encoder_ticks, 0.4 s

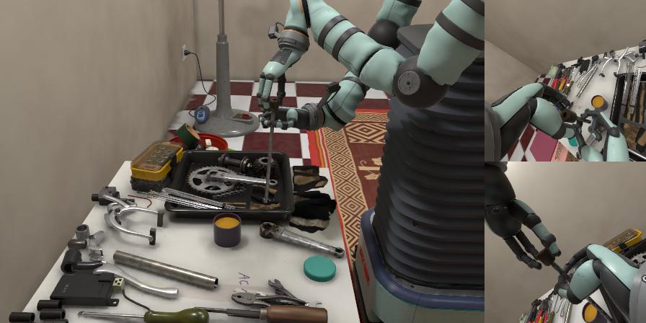R joints 32 11 -57 69 62 40 31, 492 79 605, 37 93 0, 93 -37 0, 0, tips 15 30 90, 16 44 92, 5 38 53. L joints 40 -1 -32 96 44 -163 161, 486 71 652, -1 -1 -100, -52 -86 2, 38, tips 13 -14 105, 18 -65 105, 4 -65 105. Torso joints 118. Camera 483 937 969, 7 -88 -46, -100 -8 0
2407,2178,1395,2836,2750,2509,2397,0,15,30,90,16,44,92,5,38,53,2500,2035,1682,3138,2552,197,3879,38,13,-14,105,18,-65,105,4,-65,105,118

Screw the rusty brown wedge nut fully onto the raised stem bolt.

2407,2178,1396,2837,2750,2508,2396,0,17,39,86,17,37,87,5,38,53,2496,2025,1682,3132,2535,186,3889,38,13,-15,105,18,-64,105,4,-65,105,118
